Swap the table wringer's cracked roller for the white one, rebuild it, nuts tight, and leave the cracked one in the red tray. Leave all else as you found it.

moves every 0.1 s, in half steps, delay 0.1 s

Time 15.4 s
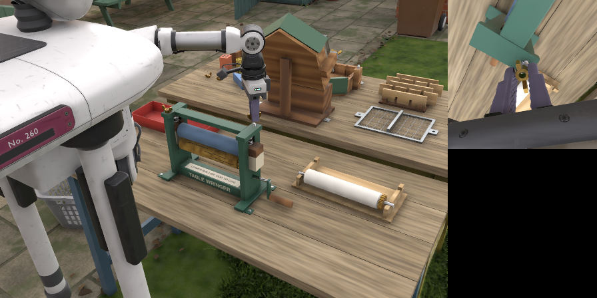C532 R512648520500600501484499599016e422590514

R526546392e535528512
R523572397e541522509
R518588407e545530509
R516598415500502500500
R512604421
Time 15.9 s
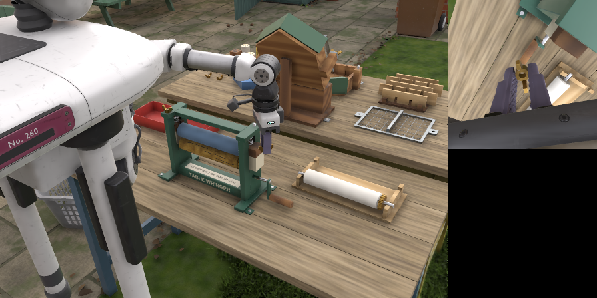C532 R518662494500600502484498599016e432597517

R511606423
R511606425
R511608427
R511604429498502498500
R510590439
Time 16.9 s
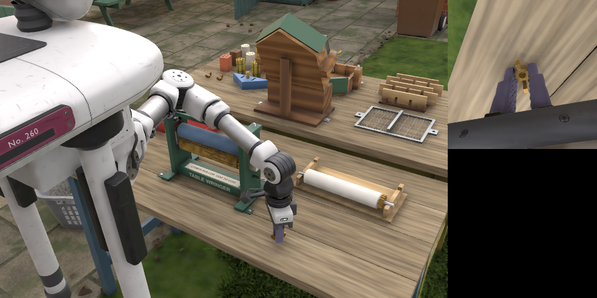C532 R524711463500600501485499599016e458622517

R500512500
hold
hold
hold
hold
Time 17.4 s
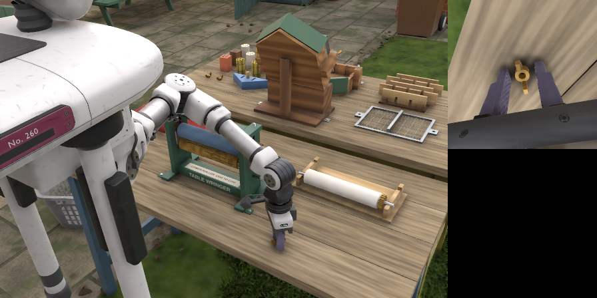C532 R524715463500600501485499599032e459624516

hold
hold
R500476500
R496454502500500500468
R481450513
R464454526
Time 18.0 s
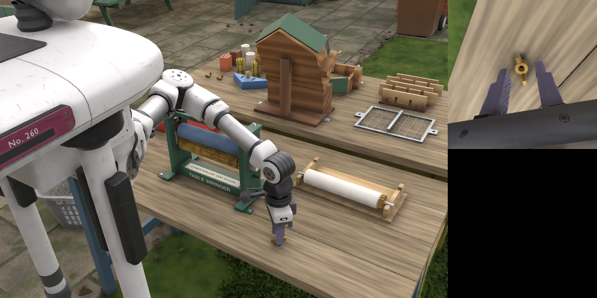C532 R523709464500600501485499599030e458621517

R443446544
R426436559e387450512
R417432564e369450505
R415432564
R417432566
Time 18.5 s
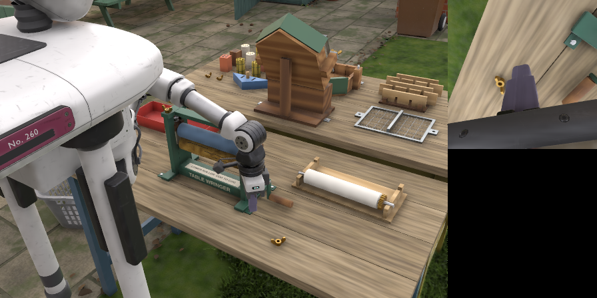C532 R505693478501600501485499599000e433609520

R417430566
R419430569
R425430573
R430432579
R434432584
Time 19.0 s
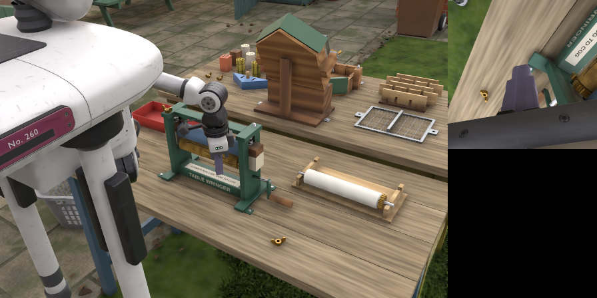C532 R483673496500600501486499599000e399596510

R436434588
R436436590
R434440590e446500462
R432442589
R428446589
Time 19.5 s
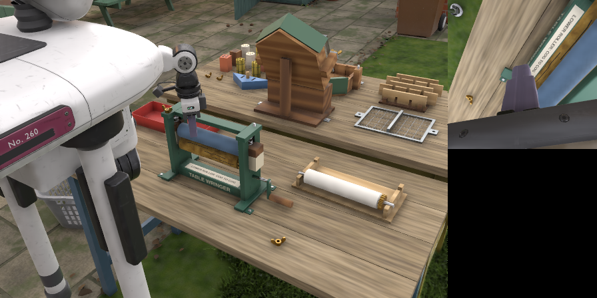C532 R465656520500600501486499599000e379592497

R426448589
R426454589
R426464587
R437482572
R452496551
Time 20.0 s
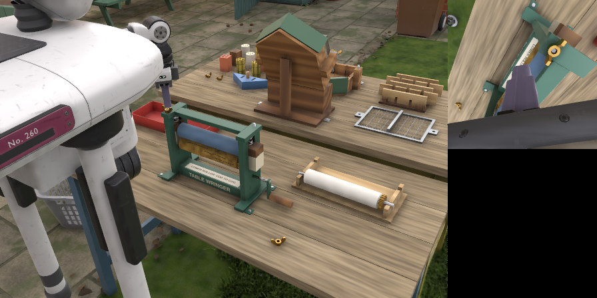C532 R445643543500600500485500599000e372592491

R474502528
hold
hold
hold
R502518500
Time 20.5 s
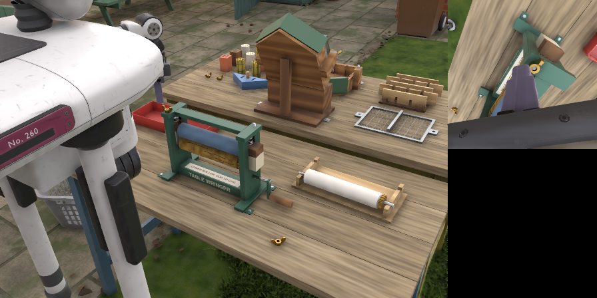C532 R440643548500600501486499599000e371594491

R502534500
R502536500
R504528500
R517516491500498500500
R531504488500496500500
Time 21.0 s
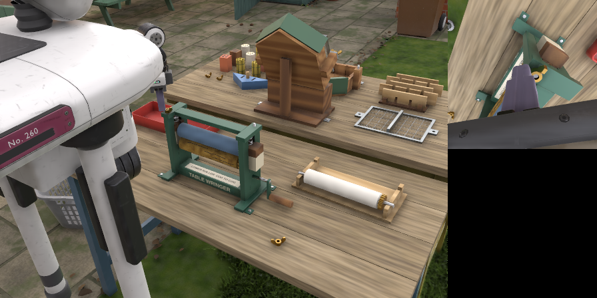C532 R441651548499600501485499599000e370597492

R542500503500496500500
R544500525500496500500
R527500546500496498500
R498500554500496500500
R469500544502496500500
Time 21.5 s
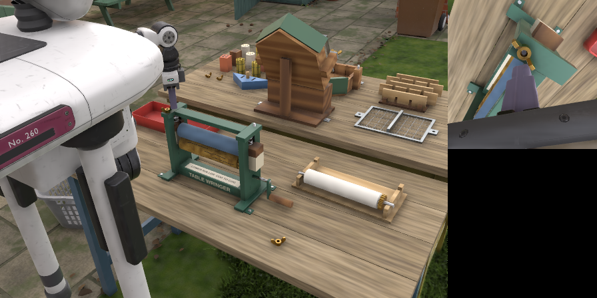C532 R449651553500600500481500598000e377596498

R450500525502496500500
R446500492500494500500
R454498469500494500500
R481498451500496500500
R512498447500496500500
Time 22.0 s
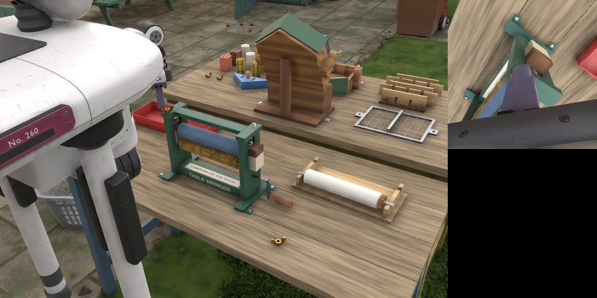C532 R438651554500600501477499597000e372597494

R539500461500496500500
R553500486
R551500518498496500500
R537500541498496500500
R509500551500496500500
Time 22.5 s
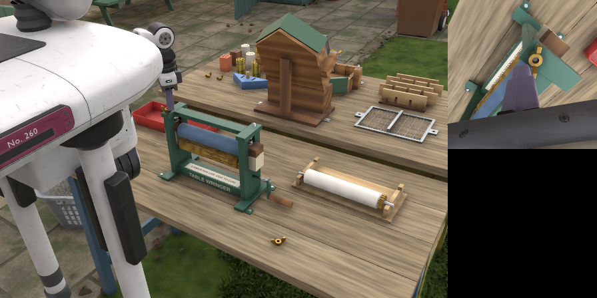C532 R448650550499600500473499596000e375595495

R479500549502496498500
R456500531500496498500
R444500504500496500500
R454500473502496500500
R469500454502494502500
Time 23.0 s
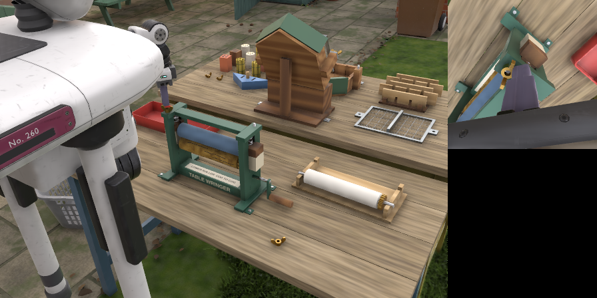C532 R441650557500600501469499595000e375596496

R504498448
R531498454498496500500
R550500477498496500500
R554500508498496500500
R542500535500496500500
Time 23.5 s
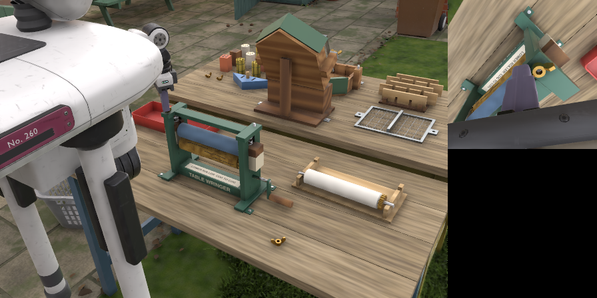C532 R445650547500600501465499594000e372594492

R518500551500496500500
R484500551500496500500
R459500539500496500500
R447500510502496500500
R449500480502496500500
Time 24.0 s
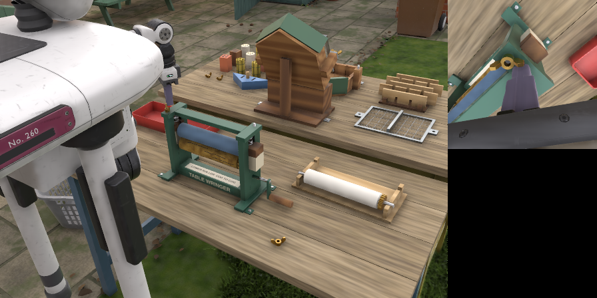C532 R444650558500600500462500592000e378595498

R467498458500496500500
R492498445500496500500
R525500454500496500500
R546500469498496500500
R554498500498496500500
